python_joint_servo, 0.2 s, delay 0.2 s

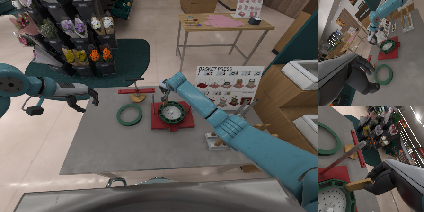R joints 46 7 -43 70 13 -60 6, 609 -74 170, 18 -19 -96, 86 50 6, 7, tips 16 36 124, 24 58 125, 7 59 125. L joints 27 58 -15 121 74 -77 -7, 416 271 312, 0 0 -100, -70 71 0, 35, tips 15 -22 124, 24 -72 125, 7 -72 125. Torso joints 407. Base. Head -3 53. Camera 112 -4 696, 60 -3 -80, -5 -100 0
right.servo_j([0.800, 0.123, -0.759, 1.222, 0.231, -1.048, 0.108])
right.gripper.move(0.007)
right.move_thumb(0.016, 0.036, 0.124)
right.move_index(0.024, 0.058, 0.125)
right.move_middle(0.007, 0.059, 0.125)
left.servo_j([0.463, 1.019, -0.270, 2.117, 1.290, -1.337, -0.123])
left.gripper.move(0.035)
left.move_thumb(0.015, -0.022, 0.124)
left.move_index(0.024, -0.072, 0.125)
left.move_middle(0.007, -0.072, 0.125)
torso.move(0.407)
base.move(0.000, 0.000, 0.000)
head.move(-0.051, 0.923)

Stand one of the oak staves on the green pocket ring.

right.servo_j([0.792, 0.118, -0.762, 1.194, 0.223, -1.017, 0.109])
right.gripper.move(0.000)
right.move_thumb(0.017, 0.049, 0.120)
right.move_index(0.023, 0.052, 0.123)
right.move_middle(0.006, 0.053, 0.122)
left.move_thumb(0.015, -0.021, 0.124)
left.move_middle(0.006, -0.072, 0.125)
